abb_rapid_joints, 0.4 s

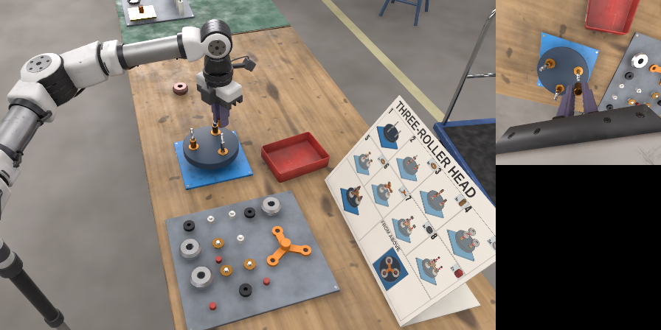R joints -85 98 83 80 84 98 140, 655 418 170, 0 0 -100, 71 -70 0, 15. Torso joints 631. Base. Camera 706 -386 842, 2 69 -72, 100 -2 1
MoveAbsJ [-85.5,97.5,82.6,79.7,84.0,98.4,139.6], vmax, fine, tool0;
g_MoveTo 14.9;
Set_torso [631.3];
Set_base [0.0,0.0,0.0];

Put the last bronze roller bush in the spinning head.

MoveAbsJ [-85.9,95.7,84.1,81.0,85.5,96.5,139.1], vmax, fine, tool0;
g_MoveTo 7.8;
Set_base [0.0,-0.1,0.0];
